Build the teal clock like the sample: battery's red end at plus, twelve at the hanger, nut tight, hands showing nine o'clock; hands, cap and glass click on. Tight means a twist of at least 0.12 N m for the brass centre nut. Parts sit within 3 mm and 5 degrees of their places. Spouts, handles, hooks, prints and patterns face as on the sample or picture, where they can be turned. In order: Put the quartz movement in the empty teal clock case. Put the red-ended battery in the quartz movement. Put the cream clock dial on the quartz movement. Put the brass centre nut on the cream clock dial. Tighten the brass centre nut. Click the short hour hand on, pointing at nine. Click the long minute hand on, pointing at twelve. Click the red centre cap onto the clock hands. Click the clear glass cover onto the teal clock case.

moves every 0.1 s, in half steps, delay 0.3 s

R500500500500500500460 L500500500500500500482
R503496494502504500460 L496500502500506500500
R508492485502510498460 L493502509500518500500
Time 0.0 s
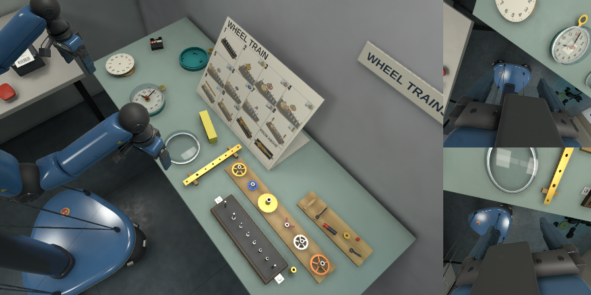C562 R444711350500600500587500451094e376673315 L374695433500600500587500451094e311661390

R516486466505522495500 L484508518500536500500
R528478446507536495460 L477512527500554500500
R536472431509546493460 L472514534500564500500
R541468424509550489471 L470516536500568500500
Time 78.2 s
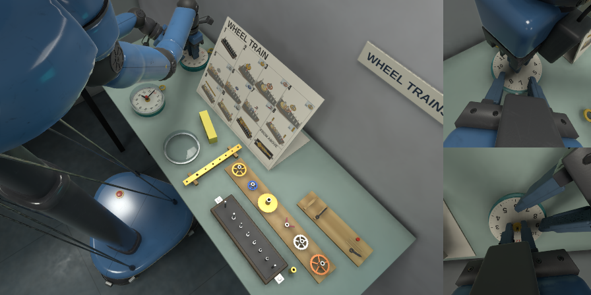C562 R466734485500600500441500581019e451666408 L457733487574566486481500402050e371669433

R502502502500604500500
R502502500500604500500
R502502500500602500500
R502502500500604500500
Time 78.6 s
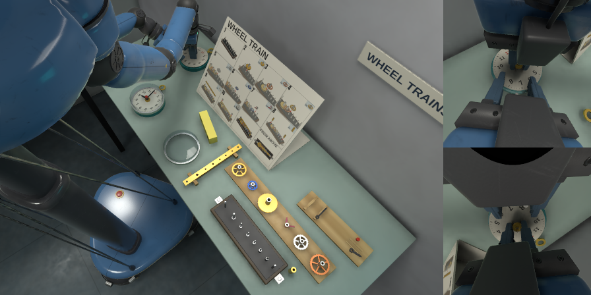C562 R466734485500600500515500599019e451666408 L457733487574566486481500402050e371669433

R502502500500598500500
R500502500500560500500
R500502502500522500500
hold
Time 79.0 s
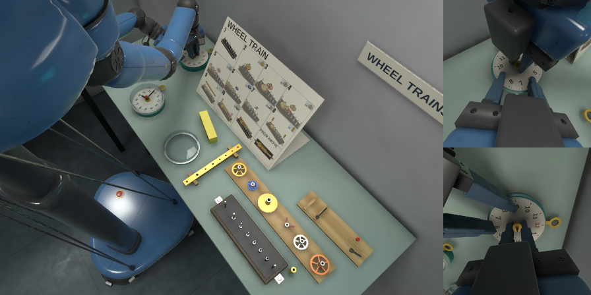C562 R466734485500600500580500560019e451666408 L457733487574566486481500402050e371669433

hold
R500502502500548500500
R500502502500586500500
R500502502500562500500
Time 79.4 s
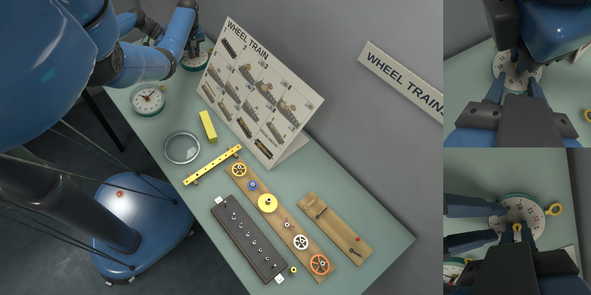C562 R466734485501600500593500536019e451666408 L457733487574566486481500402050e371669433

R500502502500524500500
hold
hold
hold
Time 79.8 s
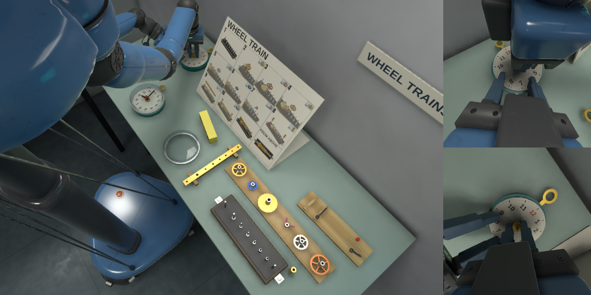C562 R466734485501600500600499497019e451666408 L457733487574566486481500402050e371669433

hold
hold
R500502504
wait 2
R500502504500546500500
R500502504500592500500
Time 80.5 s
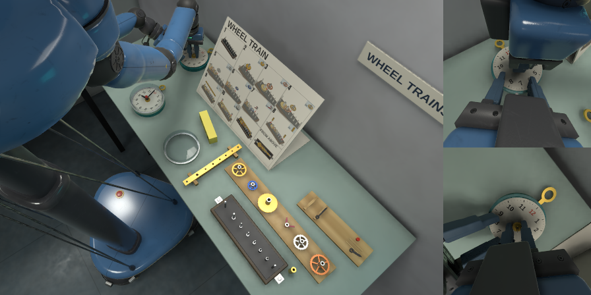C562 R466734485501600500600499495019e451666408 L457733487574566486481500402050e371669433

R500502502500610502500
R500502500500602502500
R500502500500564500500
R500502502500524500500
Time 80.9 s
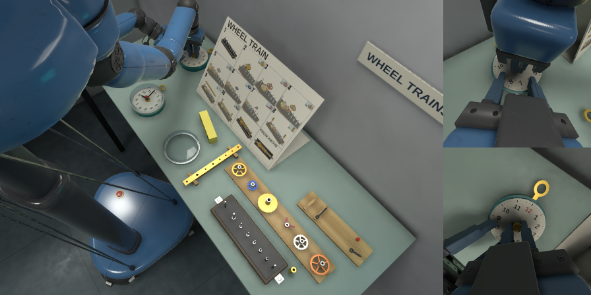C562 R466734486501600500593499463019e451665408 L457733487574566486481500402050e371669433

hold
hold
R500502502500548500500
R500502502500594500500
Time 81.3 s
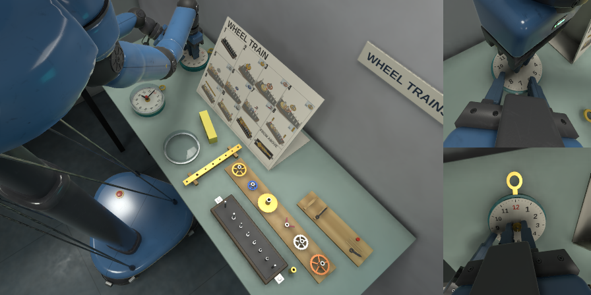C562 R466734485500600500564499423019e452666408 L457733487574566486481500402050e371669433

R500502502500608500500
R500502502502602500500
R500502504502564500500
R500502504500524500500
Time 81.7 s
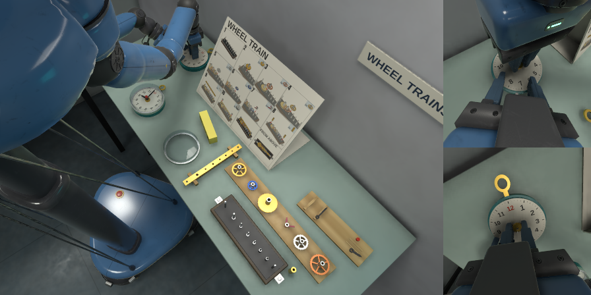C562 R466734485500600499535499406019e452666408 L457733487574566486481500402050e371669433

hold
hold
R500502504500546500500
R500502504500592500500
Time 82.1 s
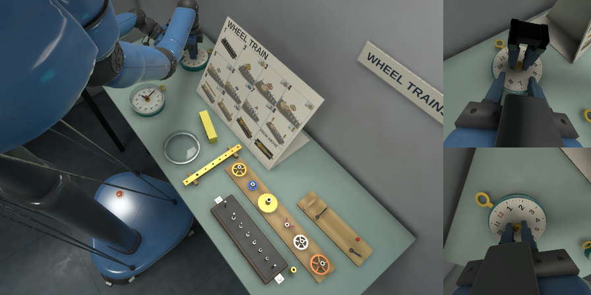C562 R466734485500600500487500401019e451666408 L457733487574566486481500402050e371669433

R500502504500610500500
R500500504502602500500
R502500504502566500500
hold
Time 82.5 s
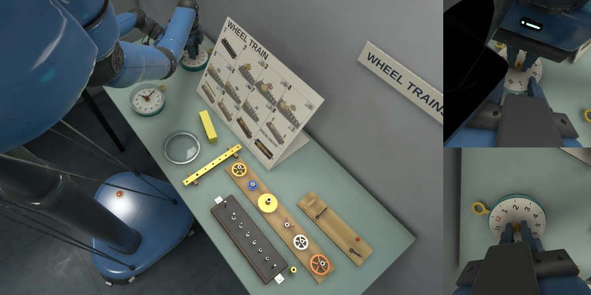C562 R466735485500600499455500411019e451666408 L457733487574566486481500402050e371669433

hold
hold
R502500502500532500500
R502500502500564500500
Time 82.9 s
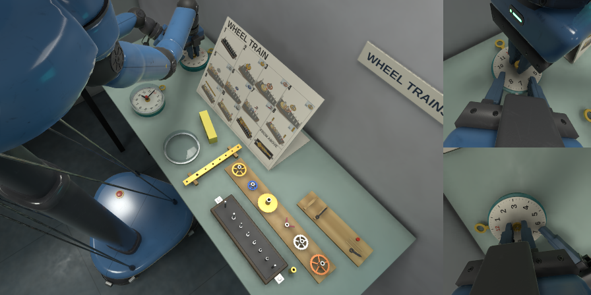C562 R466735485500600500418500443019e451666408 L457733487574566486481500402050e371669433

R502500502500574500500
R502502502500570500500
R502502502500546500500
hold
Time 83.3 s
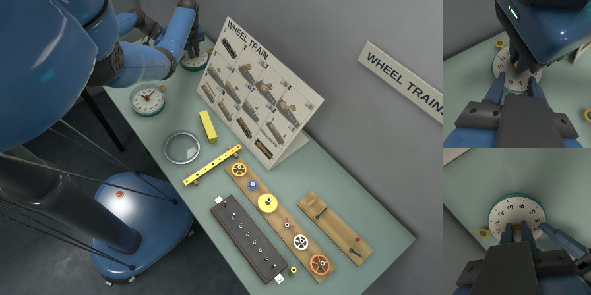C562 R466734485500600500407500463019e451666408 L457733487574566486481500402050e371669433

hold
hold
R502502502500500500510
R502502502500500500507
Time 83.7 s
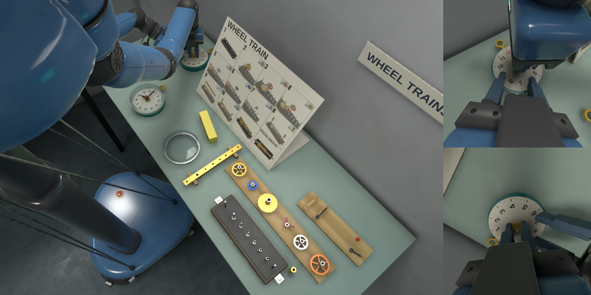C562 R466734486500600500400500496019e451666408 L457733487574566486481500402050e371669433

hold
hold
hold
hold
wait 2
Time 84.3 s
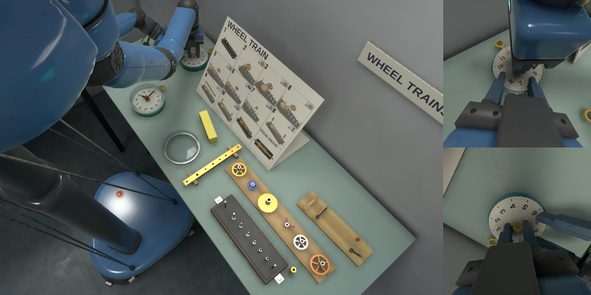C562 R466735486500600500400500496026e452666408 L457733487574566486481500402050e371669433

R500500500498476500500
R500500500498432500500
R500500502500402500500
R500500502500394500500
R500502502500392500500
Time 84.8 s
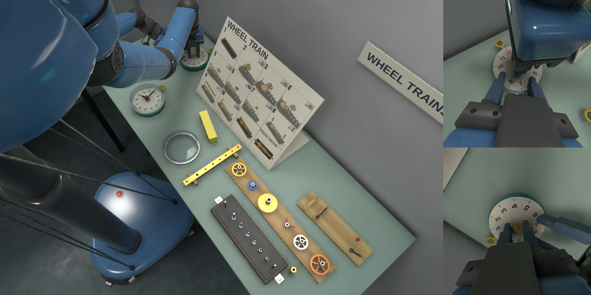C562 R466734485500600500402500482026e452666408 L457733487574566486481500402050e371669433

R500502502500392500500
R502500502500392500500
R502500500500392500500
R500502500500392500500
